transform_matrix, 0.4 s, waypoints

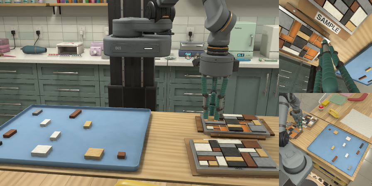R 460 344 68, 0 -1 -100, 99 -17 1, 23. Base. Camera 1324 215 406, -95 -12 -30, -12 99 0
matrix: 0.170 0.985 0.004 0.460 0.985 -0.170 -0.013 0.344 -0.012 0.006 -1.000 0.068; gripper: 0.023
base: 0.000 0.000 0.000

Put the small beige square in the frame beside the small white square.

matrix: 0.156 0.988 0.003 0.457 0.988 -0.156 -0.001 0.369 0.000 0.003 -1.000 0.048; gripper: 0.000
